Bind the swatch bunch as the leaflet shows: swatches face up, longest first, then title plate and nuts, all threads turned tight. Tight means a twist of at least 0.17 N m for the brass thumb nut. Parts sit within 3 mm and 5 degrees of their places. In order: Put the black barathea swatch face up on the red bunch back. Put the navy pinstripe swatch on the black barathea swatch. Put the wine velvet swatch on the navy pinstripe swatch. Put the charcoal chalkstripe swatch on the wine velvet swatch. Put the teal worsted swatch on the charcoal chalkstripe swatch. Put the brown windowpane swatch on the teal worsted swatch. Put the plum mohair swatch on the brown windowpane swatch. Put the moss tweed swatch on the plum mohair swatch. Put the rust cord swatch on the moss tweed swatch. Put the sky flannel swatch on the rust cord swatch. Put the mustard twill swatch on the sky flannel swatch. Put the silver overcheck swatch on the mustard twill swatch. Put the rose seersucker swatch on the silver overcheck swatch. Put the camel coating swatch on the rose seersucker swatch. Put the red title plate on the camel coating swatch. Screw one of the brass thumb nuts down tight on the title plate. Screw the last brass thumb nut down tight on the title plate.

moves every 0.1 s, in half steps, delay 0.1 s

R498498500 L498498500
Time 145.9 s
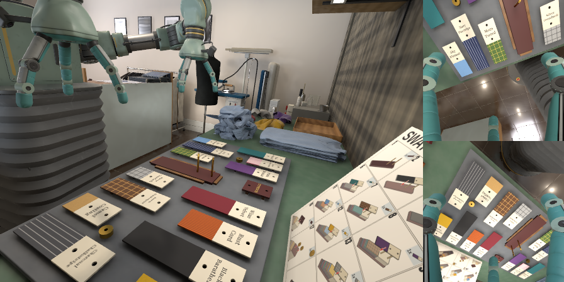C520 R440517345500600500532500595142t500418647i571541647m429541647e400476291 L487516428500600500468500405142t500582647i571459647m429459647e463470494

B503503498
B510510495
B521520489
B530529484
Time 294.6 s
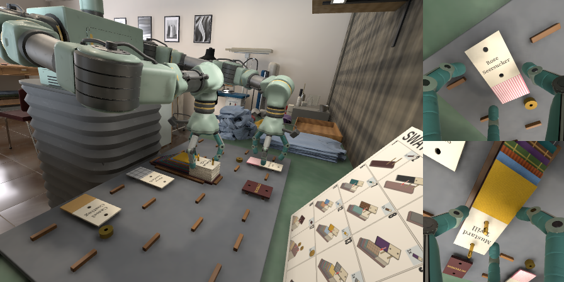C520 R500567392500600500545500590074t500453647i537523646m463523646e461507334 L560571417500600500455500410092t500554647i546473647m453473647e524502477

Rt500503500i498498500m501498500
R496496500t500501500i500499500m500499500
Rt500499500i501501500m499501500
R496492500t500498500i503501500m498501500
R498480498t500496500i504502500m497502500
R498464498t500495500i506503500m493503500
R494446496t500495500i507503500m492503500
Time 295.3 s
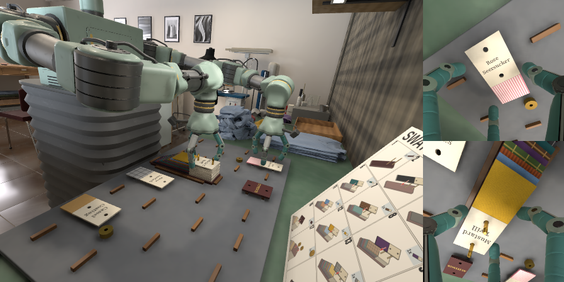C520 R500565392500600500545500590080t500449647i540524646m461524646e461506334 L560571417500600500455500410092t500554647i546473647m453473647e524502477

R484438494t500498500
R460450486
R434472479
R408492467
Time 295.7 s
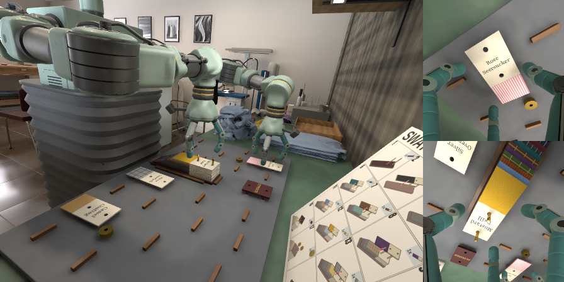C520 R496556391500600500545500590091t500446647i546527646m454527646e459500330 L560571417500600500455500410092t500554647i546473647m453473647e524502477

R394504463
R392526463
R400550467
R420564473
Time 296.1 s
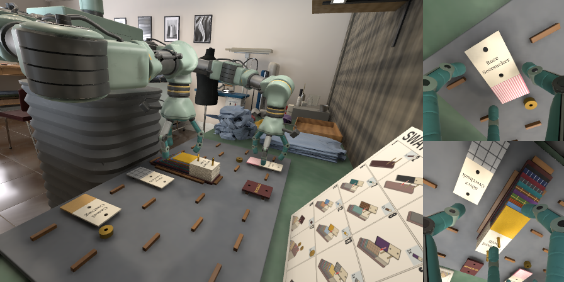C520 R478558384501600500545500590091t500446647i546527646m454527646e449505319 L560571416500600500455500410092t500554647i546473647m453473647e524502477

R438566481
R458552489
R472534492
R484516496
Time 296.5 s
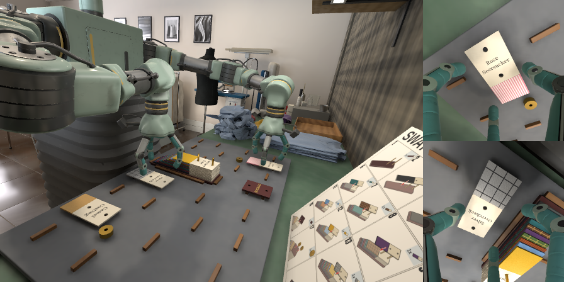C520 R467570381500600500545500590091t500446647i546527646m454527646e443513315 L560571416500600500455500410092t500554647i546473647m453473647e524502477

hold
hold
hold
hold
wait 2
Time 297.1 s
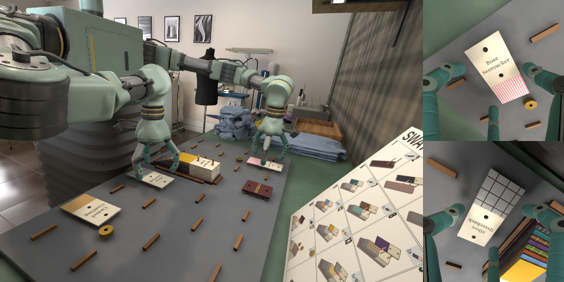C520 R466571380500600500545500590091t500446647i546527646m454527646e442513315 L560571416500600500455500410092t500554647i546473647m453473647e524502477

R500498502
hold
hold
R498498500
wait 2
R500508500
R500518498
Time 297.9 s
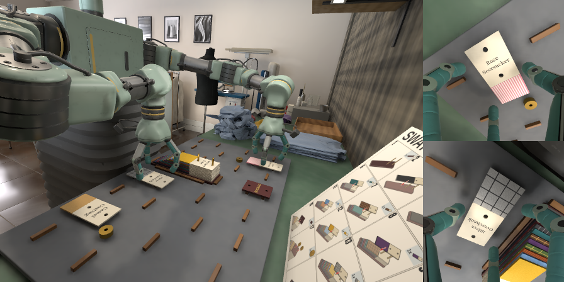C520 R466571381500600500545500590091t500446647i546527646m454527646e443514315 L560571416500600500455500410092t500554647i546473647m453473647e524502477

R500524498
R498522498
hold
R498504500
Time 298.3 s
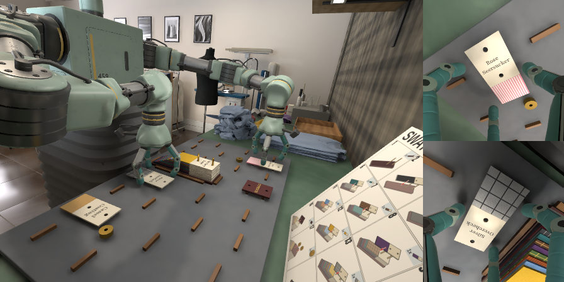C520 R467576380500600500545500590091t500446647i546527646m454527646e442516315 L560571416500600500455500410092t500554647i546473647m453473647e524502477

hold
hold
R498500502t500508500i493495500m508495500
Rt500512500i489494500m511493500
Rt500512500i489494500
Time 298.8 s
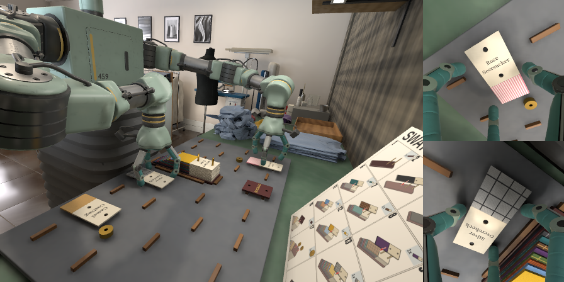C520 R467576380500600500545500590079t500452647i541524646m459524646e442517315 L560571416500600500455500410092t500554647i546473647m453473647e524502477

R498496500t500499500i490494500m502499501
R498494500t500503499i498497500m502497500
R498492500t500505499i499497499m504496499
R498484500t500509499m505495499
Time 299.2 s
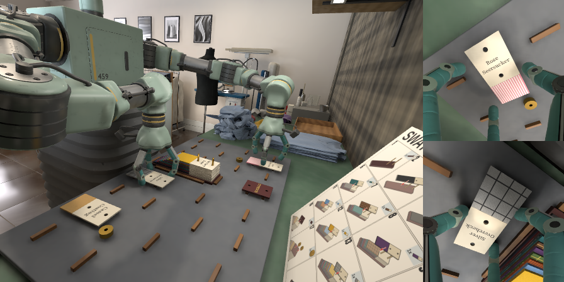C520 R467576380500600500545500590074t500452647i537522647m462523647e442516315 L560571416500600500455500410092t500554647i546473647m453473647e524502477

R498474500i499497499
R502456502t500507500i499496500m503495500
R506438504t500506499
R524420510
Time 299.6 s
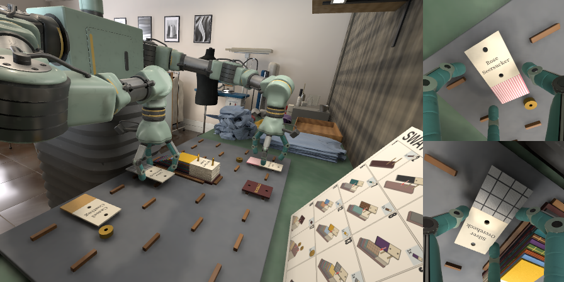C520 R467569381500600500545500590073t500453647i537522646m463523647e443512315 L560571416500600500455500410092t500554647i546473647m453473647e524502477

R542414517m502494499
R570432527
R590456535
R604480539
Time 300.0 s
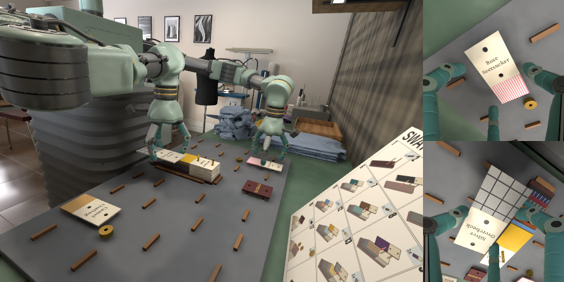C520 R478557385500600500545500590073t500452646i537522646m463522646e451503321 L560571416500600500455500410092t500554647i546473647m453473647e524502477

R606492539i500496500m501495500
R594498535
R574502527
R548510517
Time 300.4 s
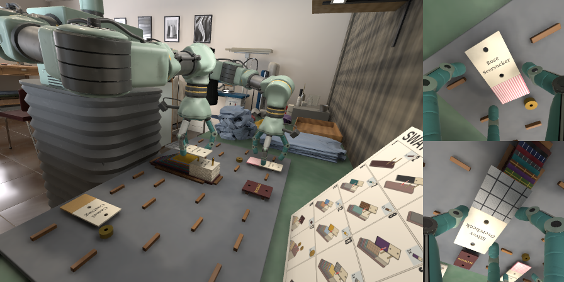C520 R496556391499600500545501589074t500452646i537522647m463522647e460501332 L560571417500600500455500410092t500554647i546473647m453473647e524502477

R524516510
R508514504
R500506500
hold
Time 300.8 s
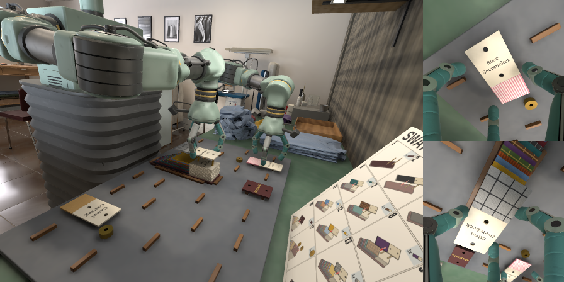C520 R500559393500600500545500590074t500452646i537522647m463522647e462502334 L560571417500600500455500410092t500554647i546473647m453473647e524502477

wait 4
R496496498
hold
hold
R496498500
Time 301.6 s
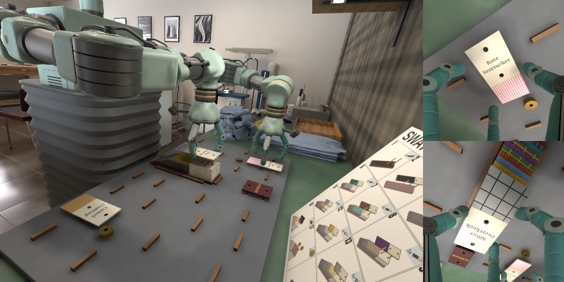C520 R500559393500600500545500590074t500452646i537522647m463522647e462502334 L560571417500600500455500410092t500554647i546473647m453473647e524502477

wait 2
R498498500 L494508500
R500500498500502500500 L494518500
R500502498 L494524500
R498506500 L496522500
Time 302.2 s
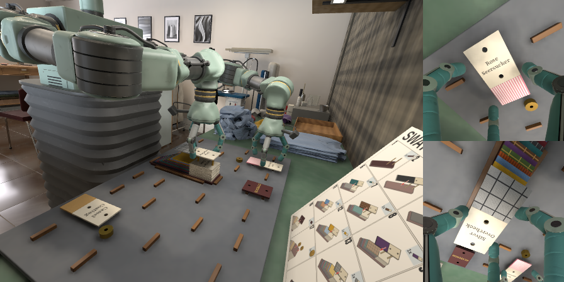C520 R500559393500600500545500589074t500452646i537522647m463522647e462503334 L559573417500600500455500410092t500554647i546473647m453473647e524503477

R498512500 L496514500
R496514500
R498512500
hold
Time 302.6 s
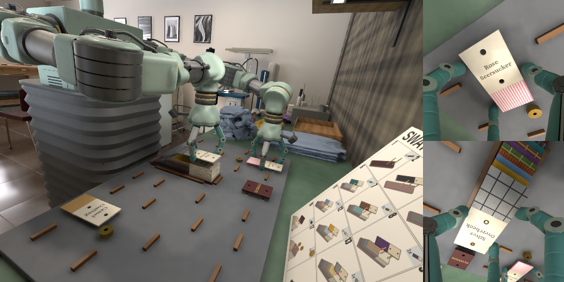C520 R500562393500600500545500589074t500452646i537522647m463522647e461504334 L559576417500600500455500411092t500554647i546473647m453473647e524505477

R498502500
R496500498
R496500498
R498500498
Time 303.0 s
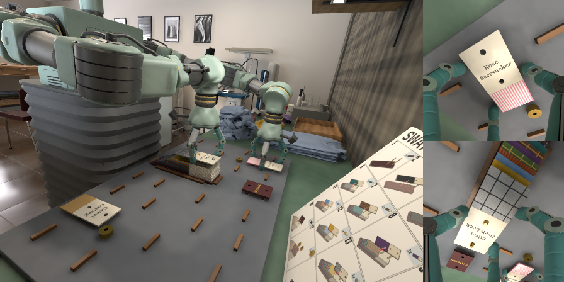C520 R500563393500600500545500589074t500452646i537522647m463522647e461505334 L559576417500600500455500410092t500554647i546473647m453473647e523505477

R498500500
R496502502
R496506502
R496510500
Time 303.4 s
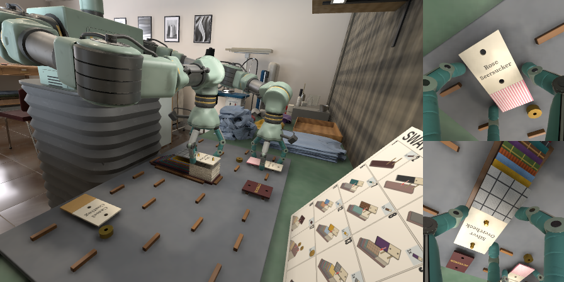C520 R500563393500600500545500589074t500452646i537522647m463522647e461505334 L559576417500600500455500410092t500554647i546473647m453473647e523505477

R498512498
R498512498
R498508498
hold
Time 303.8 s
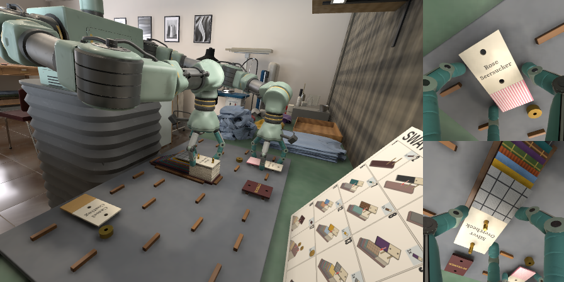C520 R500566393500600500545500589074t500452646i537522647m463522647e461507334 L559576417500600500455500410092t500554647i546473647m453473647e523505477

hold
hold
Rt500503500i500498500m501497500 L496498500t500491500i493504500m507504500
R498496500t500500501i500500501m501500500 Lt500488500i490506500m510506500
R498494500t500498500i501501500m499501500 Lt500488500i490506500m510506500
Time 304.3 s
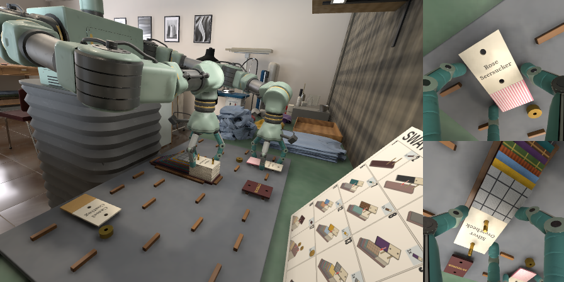C520 R500566393500600500545500589074t500451647i537522647m463523647e461507334 L559576417500600500455500410080t500548647i542476647m458476647e523505477

R496492500t500498500i503501500m497501500 L498496500t500501500m502501500
R496480500t500497499i504502499m496502500 L498494500t500497499i498503499m503503499
R496466498t500494500i509505500m491504500 L498490500t500495499i497504499m504504499
R490448492t500495500 L496482500t500492499
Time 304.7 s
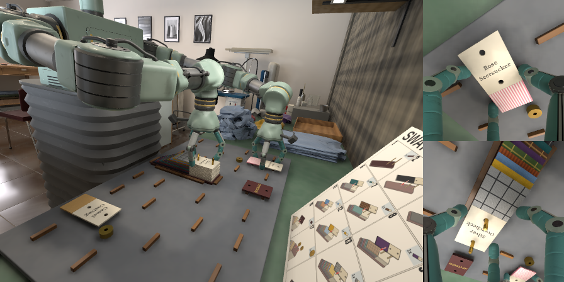C520 R500563393500600500545500589083t500447646i541524647m459525647e461505334 L559576417500600500455500410076t500548647i538477646m461477646e524505477

R480442484t500498500 L494472500m503504500
R460456469t500501500i502501500 L486458496i497504500
R439478453500498500500 L474446490
R421498437 L448446481
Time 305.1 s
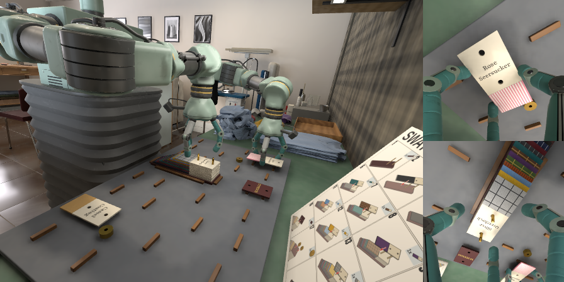C520 R494556388500600500545500589092t500446647i546527647m453527647e458500328 L558570416500600500455500410075t500547647i538477647m462477647e524501478

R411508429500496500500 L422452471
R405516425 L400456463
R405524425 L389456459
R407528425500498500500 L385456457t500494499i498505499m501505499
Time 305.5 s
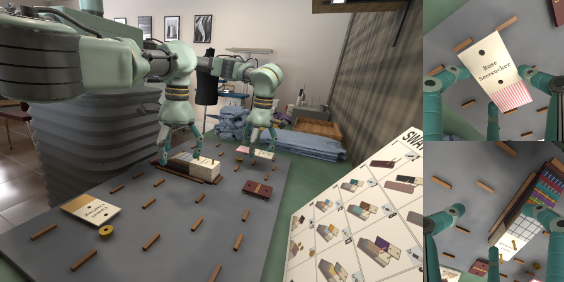C520 R478558374501600500544500590092t500446647i546527647m453527647e444503313 L542561410500600500455500411075t500547647i538477647m462477647e524497478

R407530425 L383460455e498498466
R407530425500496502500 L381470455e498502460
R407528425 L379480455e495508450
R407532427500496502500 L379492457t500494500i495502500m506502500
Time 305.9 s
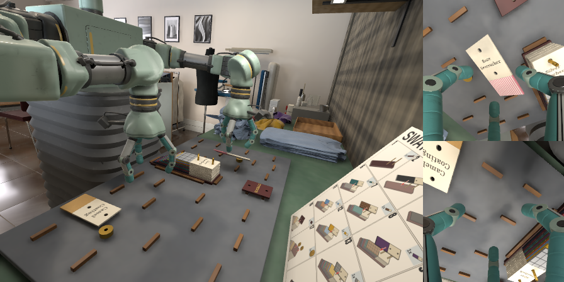C520 R462565360500600500542500591092t500446647i546527647m453527647e424506301 L521556401500600500455500410068t500542646i537481646m462481646e524496472

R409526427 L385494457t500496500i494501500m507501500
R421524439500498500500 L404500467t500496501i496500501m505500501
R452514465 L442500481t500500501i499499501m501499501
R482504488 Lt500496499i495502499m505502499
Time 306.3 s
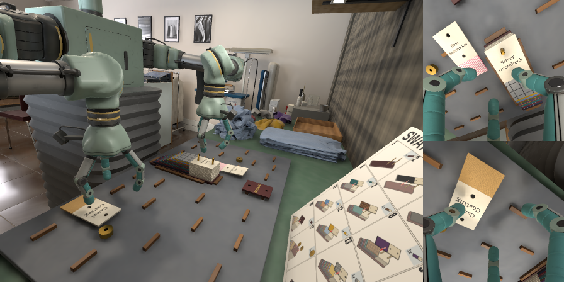C520 R448569349500600501541499591092t500446647i546527647m453527647e404506294 L503556394500600500455501410059t500538647i532482646m468482646e523498462

Lt500499500i499501500m501501500
Lt500495499i495503499m505503499
R496498500 L504498504t500509501i509495501m491495501
R488498494 L512496506500500498500t500517501i517490501m484490501
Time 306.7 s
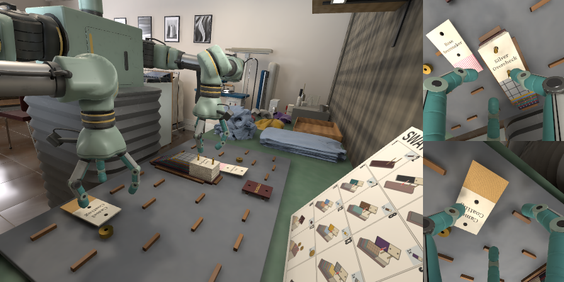C520 R448569348500600500541500591092t500446647i546527647m453527647e403506294 L504556395500600500455500410054t500536646i530483646m470483646e523498462

R480498488 L532496514498502496500t500518501m483490501
R474498482 L560496521496502492500t500511500
R476502482498498500500 L580498529494504492500
R482508488 L592498533494504490500
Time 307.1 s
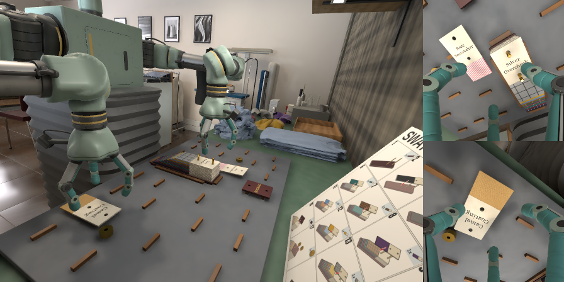C520 R444570345500600500540500591092t500446647i546527647m453527647e398505293 L513556397503600498454500411091t500554647i546473647m454473647e524496468

R490510496 L588506531496504492500
L574524525496502492500
L550546517498502494500
L526562512
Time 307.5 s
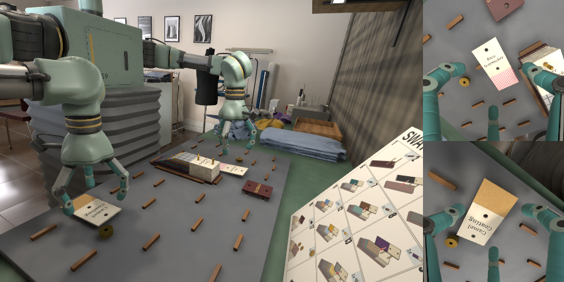C520 R443571344500600500540500592092t500446647i546527647m453527647e396506293 L527560402508600496453500412092t500554647i546473647m453473647e524498475

L510562506
L500550504
L498532502
hold
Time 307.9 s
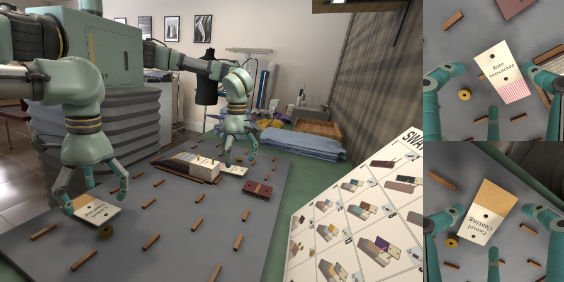C520 R443571344500600500540500592092t500446647i546527647m453527647e396506293 L528570402508600496452500412092t500554647i546473647m453473647e524503475

hold
L498498502
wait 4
R500498504 L500498504
hold
R500498504
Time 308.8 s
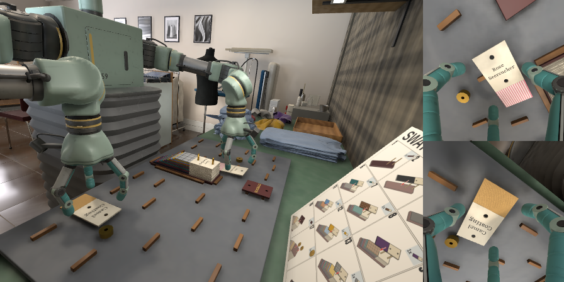C520 R443571344500600500540500592092t500446647i546527647m453527647e396506293 L528570402509600496452500412092t500554647i546473647m453473647e524504475

hold
hold
L498506502
L498514500
L498520500
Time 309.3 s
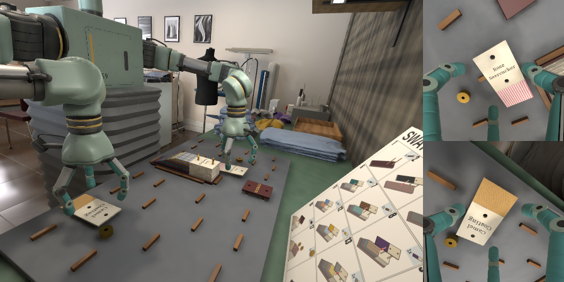C520 R443571345500600500540500592092t500446647i546527647m453527647e396506293 L528571403509600496452500412092t500554647i546473647m453473647e523505475

L498518500
hold
hold
hold
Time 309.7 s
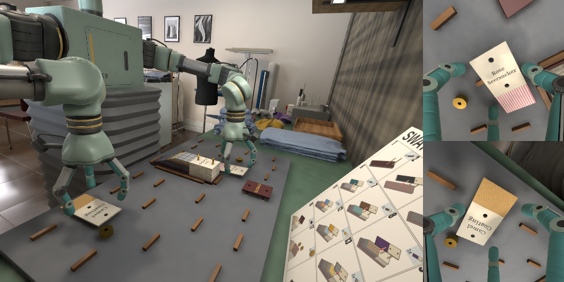C520 R443571345500600500540500592092t500446647i546527647m453527647e396506293 L528574402509600496452501412092t500554647i546473647m453473647e523506475

Lt500496500i497502500m503502500
Lt500488500i490506500m510506500
hold
Lt500489500i490506500m510506500
Lt500488500i489506500m511506500
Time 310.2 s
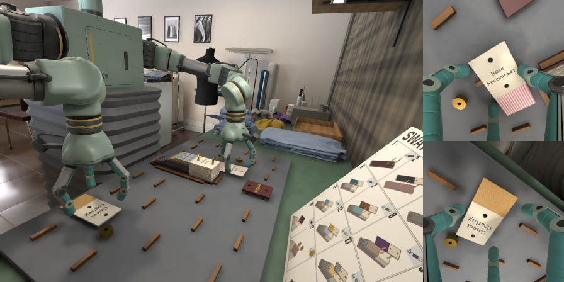C520 R443571345500600500540500592092t500446647i546527647m453527647e396506293 L528574402509600496452500412072t500544647i538478647m462478647e523506475

Lt500491500i492504500m508505500
Lt500496499i496503499m504503499
Lt500496498i497503498m504503498
Lt500493498i494505498m507505498
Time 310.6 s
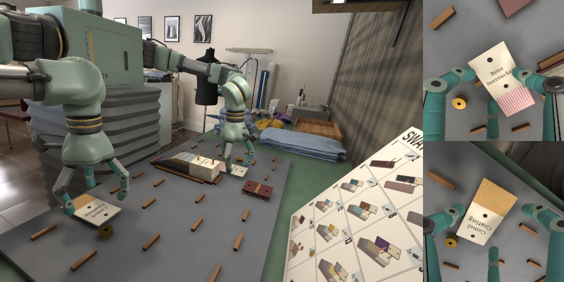C520 R443571345500600500540500592092t500446647i546527647m453527647e396506293 L528574402509600496452500412058t500538647i531481647m468481647e523506475

Lt500494499i495503499m506504499
Lt500498501i499501501m501501501
Lt500500501i500500501m500500501
Lt500497499i495503499m504503499
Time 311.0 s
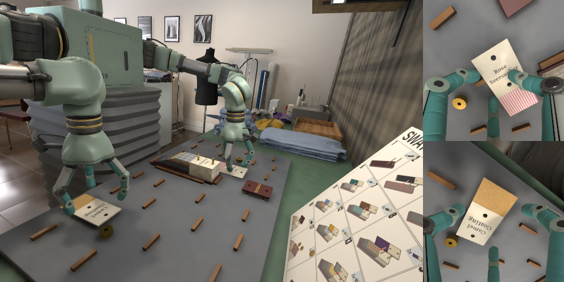C520 R443571345500600500540500592092t500446647i546527647m453527647e396506293 L528574402509600496452500412048t500533646i527484646m473484646e523506475

Lt500498500i498501500m502501500
Lt500495499i495503499m505503499
Lt500500501i502499501m498499501
hold
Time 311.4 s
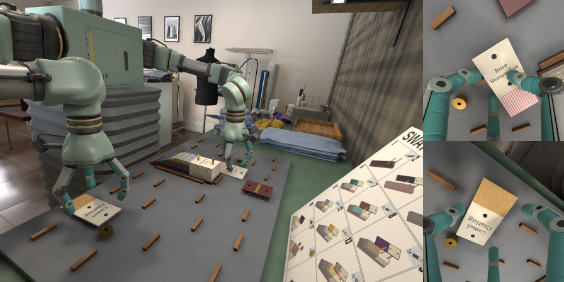C520 R443571345500600500540500592092t500446647i546527647m453527647e396506293 L528574402509600496452500412041t500530646i524486646m476486646e523506475

hold
L498492502t500506500i506496500m494497500
L498488502t500515500i512493500m488493500
L498486500504500500500t500522500i519489500m481489500
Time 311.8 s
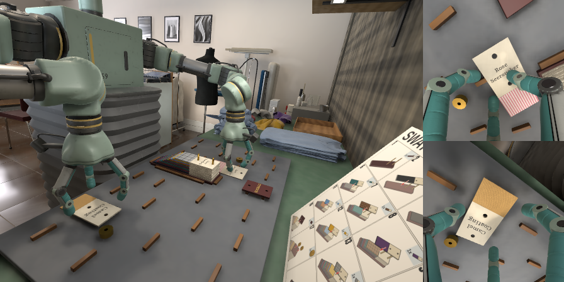C520 R443571345500600500540500592092t500446647i546527647m453527647e396506293 L528574402509600496452500412050t500533647i528484646m472484647e523506475

L498490498506500500500t500518500i517490500m484490500
L498492496508500500500
L498494496510500500500i505497500
L498494496510498502500m498499500
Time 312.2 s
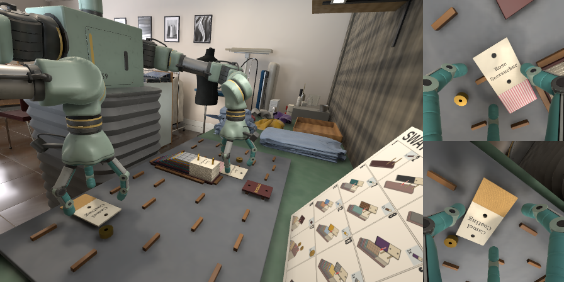C520 R443571345500600500540500592092t500446647i546527647m453527647e396506293 L528572402508600500452504412090t500553647i546473647m455473647e523504471

L498494496510498502500
L498494496510498500500
L498494496510500500500
L498494496510500500500
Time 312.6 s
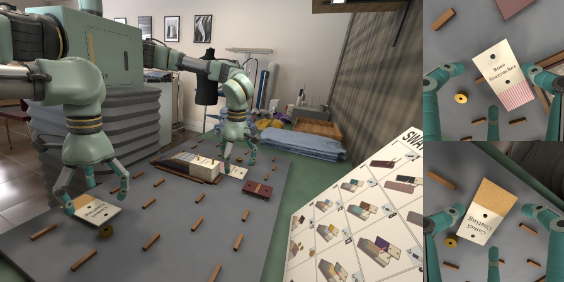C520 R443571345500600500540500592092t500446647i546527647m453527647e396506293 L528572401508599506453509412092t500554647i547473647m454473647e523502466

L498494496510500500500
L498494496508500500500
L498494498508500500500
hold
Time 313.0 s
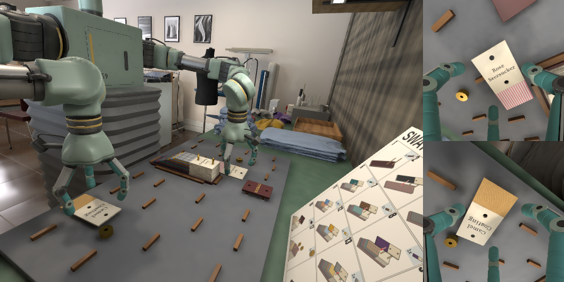C520 R443571345500600500540500592092t500446647i546527647m453527647e396506293 L527571400507599512453514413092t500554647i547473647m454473647e522500462

hold
hold
L498500502502500500500t500496500i497502500m503502500
L496504502504500498500t500495500i496502500m504503500
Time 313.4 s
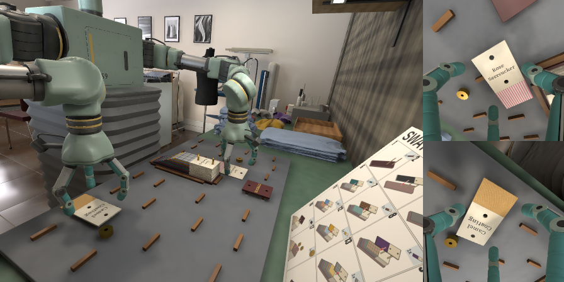C520 R443571345500600500540500592092t500446647i546527647m453527647e396506293 L527571400507599514453516413091t500553647i547473647m454473647e522500461

L496508502t500495500i496502500
L496510502502500498500t500500499i499500500m500500499
L496510502t500496500i495503500m505503500
L498508502t500498500i498502500m502501500
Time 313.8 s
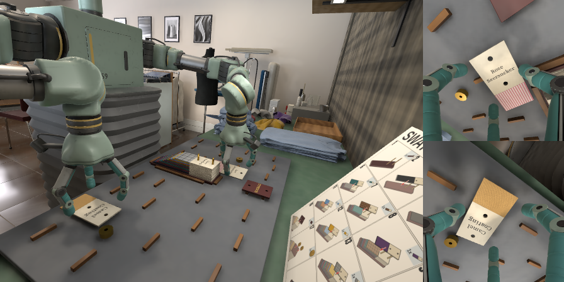C520 R443571345500600500540500592092t500446647i546527647m453527647e396506293 L527573400508598516453518413083t500549646i543475647m457475646e522501459

Lt500497500i496502499m504502500
Lt500501500i500500499m500499500
Lt500501500i500499500
L498498502i501499500m499500500
Lm499500500
Lt500496500i497503500m503502500
L498498504502500500500t500488500i490506500m510506500
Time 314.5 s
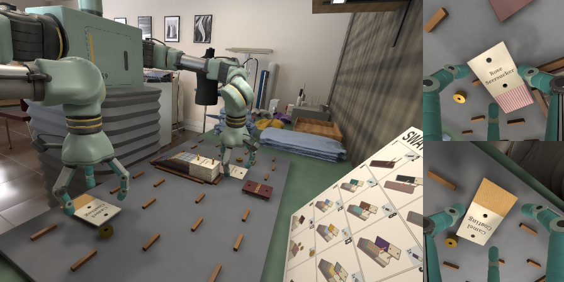C520 R443571345500600500540500592092t500446647i546527647m453527647e396506293 L527574399508598516453518413078t500547646i541476646m459476647e522501459

L500498504504500498500t500488500i490506500m510506500
L500498502t500488500i490506500m510506500
Lt500499500i499501500m502501500
Lt500497499i497503499m504503499
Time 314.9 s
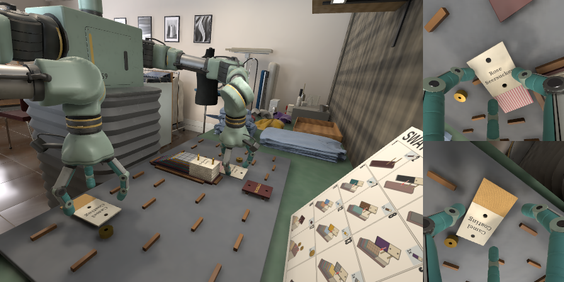C520 R443571345500600500540500592092t500446647i546527647m453527647e396506293 L527574399509598518453520414061t500539647i532479647m468480647e522500458

Lm503504498
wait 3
L498498504
L498496504
L498492504
L500490502
L500486502
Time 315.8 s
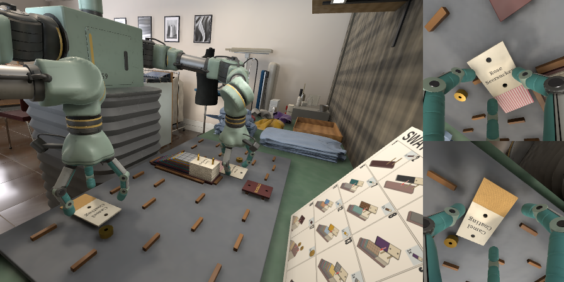C520 R443571345500600500540500592092t500446647i546527647m453527647e396506293 L527573400509598518453520414059t500539647i531480646m469480646e522500458

L498486502
L498482502498500502500
L500480504494500502500
L500468504490500504500
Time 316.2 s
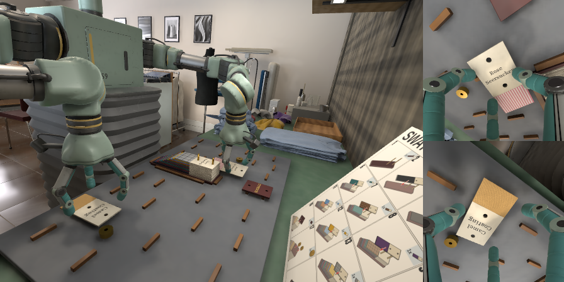C520 R443571345500600500540500592092t500446647i546527647m453527647e396506293 L527571400509598517453519414059t500539647i531480646m469480646e522499459

L500460504488500506500
L500450504486500508500
L500448504484500510500
L496446504484500510500
